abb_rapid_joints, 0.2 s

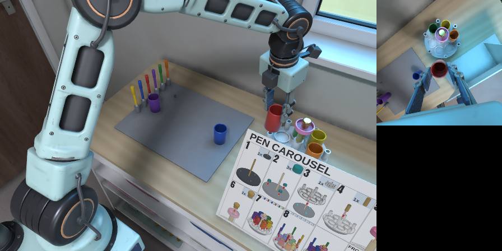R joints -6 34 -40 88 26 58 -20, 568 -211 278, 16 -6 -99, -34 -94 0, 47. Torso joints 340. Base. Camera -7 -331 822, 53 40 -74, 57 -82 -4
MoveAbsJ [-6.2,33.5,-40.1,87.6,26.1,57.9,-19.7], vmax, fine, tool0;
g_MoveTo 46.6;
Set_torso [340.2];
Set_base [0.0,0.0,0.0];

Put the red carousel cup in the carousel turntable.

MoveAbsJ [-0.3,39.7,-38.9,80.7,28.6,58.7,-19.5], vmax, fine, tool0;
g_MoveTo 43.3;
